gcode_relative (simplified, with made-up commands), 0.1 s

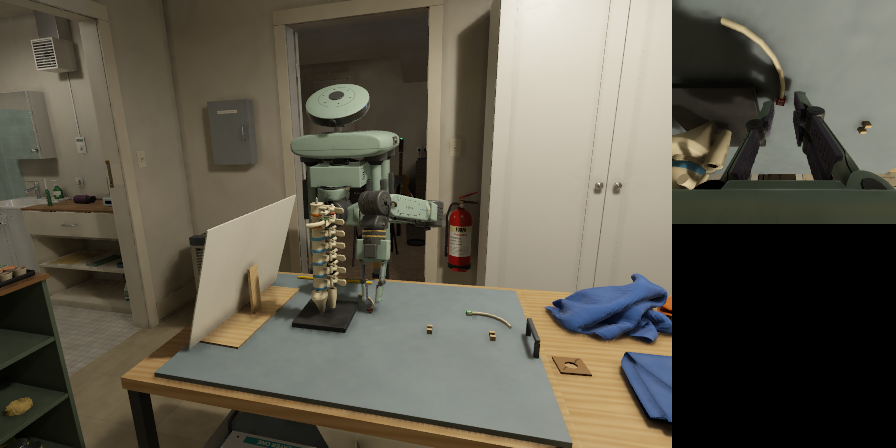R 688 227 919, 28 0 -96, 1 100 1, 25. Base. Camera 1627 413 1355, -93 -28 -24, -27 96 -4

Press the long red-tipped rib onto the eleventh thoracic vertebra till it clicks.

G91 G1 X-0.2 Y0.0 Z0.6
